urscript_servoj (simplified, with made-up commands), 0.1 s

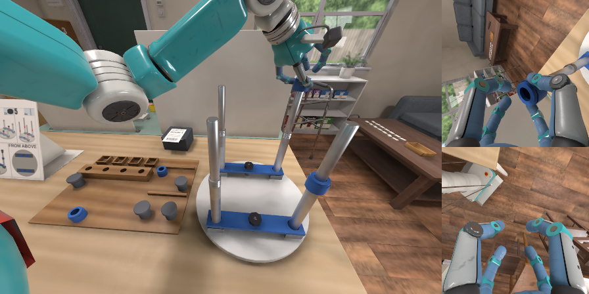R joints 40 105 -23 129 -68 93 -46, 297 -400 1236, 0 0 -100, 1 -100 0, 47, tips 0 -30 123, 29 0 123, 0 30 123, -30 0 123. L joints 46 22 -27 98 34 -73 61, 595 78 1156, 65 -43 -62, -76 -36 -54, 36, tips 0 32 123, 17 0 119, 0 -18 119, -33 0 123. Torso joints 612. Base. Head 32 36. Camera 150 46 1222, 69 43 -59, 53 -85 0
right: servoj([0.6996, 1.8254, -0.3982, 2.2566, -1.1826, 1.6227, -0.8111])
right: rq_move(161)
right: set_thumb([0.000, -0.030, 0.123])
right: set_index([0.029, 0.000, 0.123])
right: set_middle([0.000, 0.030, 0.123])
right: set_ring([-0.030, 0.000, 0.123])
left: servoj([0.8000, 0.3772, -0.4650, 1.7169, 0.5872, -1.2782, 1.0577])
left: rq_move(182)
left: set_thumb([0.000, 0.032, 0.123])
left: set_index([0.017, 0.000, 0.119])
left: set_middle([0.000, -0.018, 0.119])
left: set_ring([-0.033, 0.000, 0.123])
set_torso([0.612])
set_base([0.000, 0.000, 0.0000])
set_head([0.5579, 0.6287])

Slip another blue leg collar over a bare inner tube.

right: set_middle([0.000, 0.029, 0.123])
left: servoj([0.7910, 0.3744, -0.4695, 1.7132, 0.5806, -1.2679, 1.0552])
left: rq_move(211)
left: set_thumb([0.000, 0.021, 0.120])
left: set_middle([0.000, -0.017, 0.119])
left: set_ring([-0.016, 0.000, 0.118])
set_base([0.000, 0.000, -0.0003])
